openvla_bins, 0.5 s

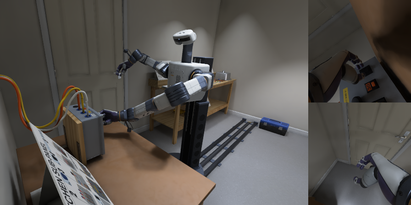R -291 -237 1292, -41 91 -5, -68 -26 69, 32, tips 15 23 124, 23 71 126, 6 70 125, -10 40 65, -21 39 60. L -337 122 864, -72 32 -62, 69 25 -68, 17, tips 16 -28 124, 23 -61 125, 7 -59 124, -10 -43 56, -22 -41 51. Base. Camera 497, 4 -95 -32

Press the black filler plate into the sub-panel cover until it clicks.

128 128 128 128 128 128 85 128 128 128 128 128 128 128 128 128 128 128 128 128 128 128 197 100 113 171 134 94 106 128 130 128 128 123 128 128 122 128 128 129 134 128 129 133 128 128 128
